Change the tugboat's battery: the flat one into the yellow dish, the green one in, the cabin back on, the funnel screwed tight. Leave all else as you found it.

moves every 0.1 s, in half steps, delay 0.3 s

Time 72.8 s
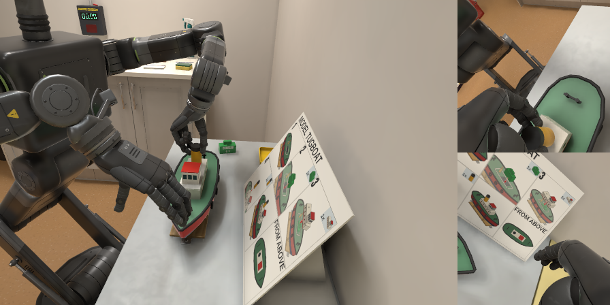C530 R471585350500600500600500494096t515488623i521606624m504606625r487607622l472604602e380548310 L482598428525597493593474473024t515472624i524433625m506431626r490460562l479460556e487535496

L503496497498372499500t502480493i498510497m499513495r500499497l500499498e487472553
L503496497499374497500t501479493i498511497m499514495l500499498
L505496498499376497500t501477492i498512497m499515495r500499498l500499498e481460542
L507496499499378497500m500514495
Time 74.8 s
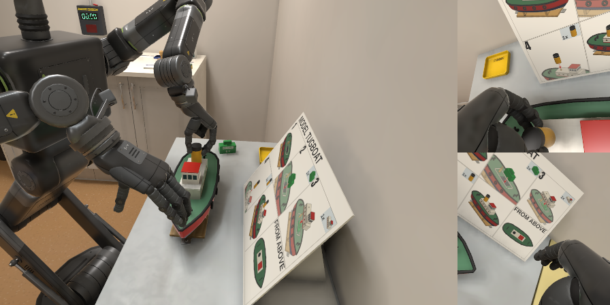C530 R471585350500600500600500494096t515488623i521606624m504606625r487607622l472604602e380548310 L482598428479596483424473441024t515473624i524435625m506433625r490457556l478458551e474504489

hold
L500496504499496502500
hold
hold
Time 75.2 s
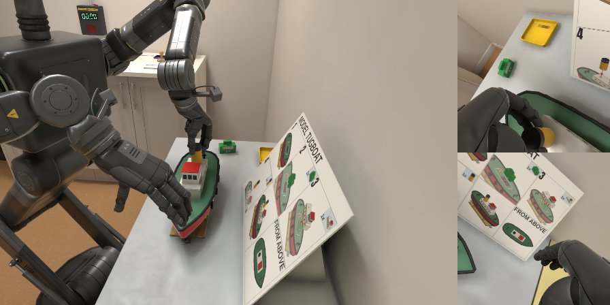C530 R471585350500600500600500494096t515488623i521606624m504606625r487607622l472604602e380548310 L483598428488597477454475415024t514472624i524435625m506433626r490457556l478458551e473504484

L498496504500506500500t502484495i499506498m500508497
L500496504500512500500t500496499i500501499m500502499
L501496503500530500500t500501500i500499500m500499500
L501496503499552502500t500501500i500499500m500498500
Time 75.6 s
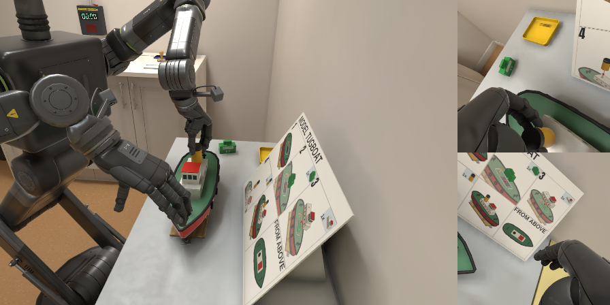C530 R471585350500600500600500494096t515488623i521606624m504606625r487607622l472604602e380548310 L483598428488597477453474416024t514473624i524435625m505433626r490457556l478458551e473504484

L501498503499586502500t500501500i500498500m500497500e503500534
L500500500499612502500t499502500i500497500m500497500
L500500500498624499500t499505499i500494500m500495500r500501502l500501501e509508558
L499500497498628499500t499505499m501497500r500503503l501502505
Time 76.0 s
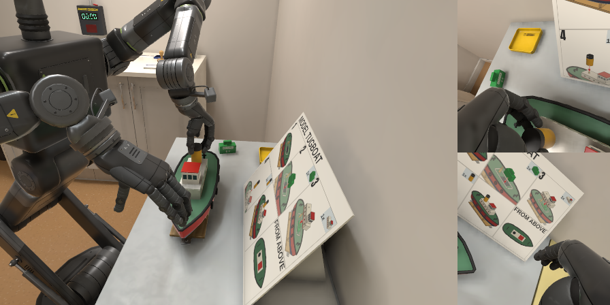C530 R471585350500600500600500494096t515488623i521606624m504606625r487607622l472604602e380548310 L483598428480596483427474436029t515476625i524433625m505431626r490457556l478458551e474504488

L499498497500628500500t500503500r500502506l500501503
L497500497500628500500t501500500r500501504l501502505e512530566
L496498498498622499500r500500503l500501504
L494498500498616499500r500500502
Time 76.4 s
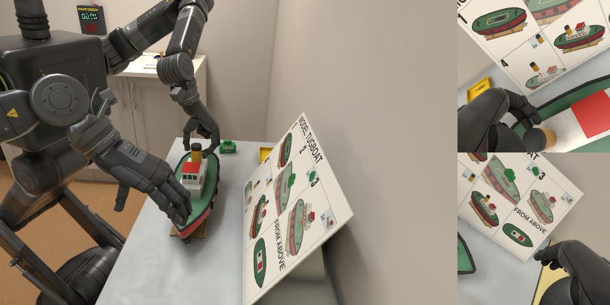C530 R471585350500600500600500494096t515488623i521606624m504606625r487607622l472604602e380547310 L483598428474596504405473514038t514481624i524428625m506427626r490460559l478460555e476508500

L494498500500610500500r500500502
L496498500500608500500r500500502l501500501
L496498500500608500500r500500502l501500501
L495498502498606499500r500500502
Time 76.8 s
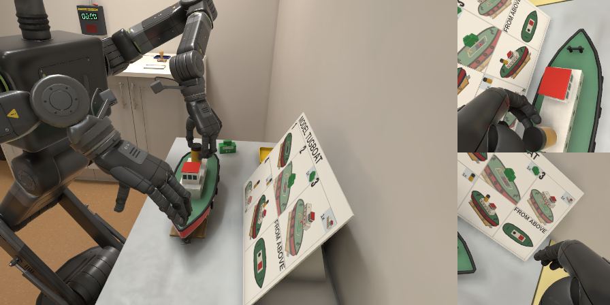C530 R471585350500600500600500494096t515488623i521606624m504606625r487607622l472604602e380548310 L482598428485596522445473579038t515480624i524427625m506427626r490460563l478461558e479515510

L495498502498608499500
L494498504500612500500e518548488
L494500504500618500500
L494500504500624500500e518538462
